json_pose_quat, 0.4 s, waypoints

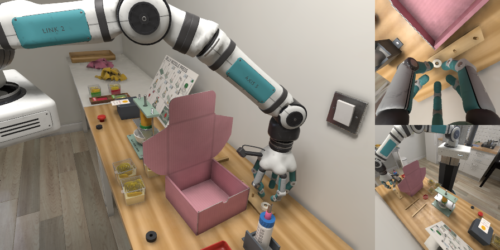R 601 -434 88, 0 0 -100, 95 -31 -1, 39, tips 0 -28 146, 26 -9 147, 16 23 147, -16 22 147, -27 -8 147. Base. Camera 1 -688 606, 62 63 -46, 72 -69 3
{"arm": {"position": [0.601, -0.434, 0.088], "rotation": [0.003, -0.808, -0.589, 0.000], "gripper": 0.039, "thumb": [0.000, -0.028, 0.146], "index": [0.026, -0.009, 0.147], "middle": [0.016, 0.023, 0.147], "ring": [-0.016, 0.022, 0.147], "little": [-0.027, -0.008, 0.147]}, "base": [0.000, 0.000, 0.000]}

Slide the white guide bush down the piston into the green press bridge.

{"arm": {"position": [0.599, -0.433, 0.033], "rotation": [0.000, -0.808, -0.589, 0.000], "gripper": 0.040, "thumb": [0.000, -0.028, 0.147], "index": [0.027, -0.009, 0.147], "ring": [-0.016, 0.023, 0.147], "little": [-0.026, -0.009, 0.147]}}
